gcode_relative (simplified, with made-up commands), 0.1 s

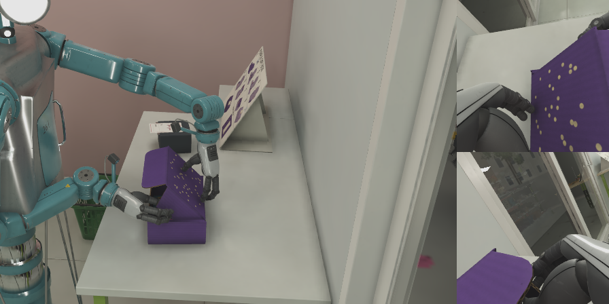R 436 -112 111, 92 23 -32, 24 -97 0, 22, tips 15 28 124, 21 66 125, 5 65 125. L 516 -1 123, -35 35 -87, -50 71 49, 91, tips 15 7 124, 22 -100 125, 4 -99 126. Base. Camera 442 -1317 933, 11 87 -47, 99 -10 5

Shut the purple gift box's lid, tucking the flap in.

T1 G91 G1 X-8.0 Y-1.2 Z1.3 A0.7 B-0.7 C4.5 S33.0
T1 M100 (thumb) 0.0 -6.1 0.0
T1 M100 (index) 0.0 6.0 0.0
T1 M100 (middle) 0.0 6.1 0.0
T2 G91 G1 X0.0 Y0.0 Z0.0 A0.0 B0.0 C0.0 S89.8
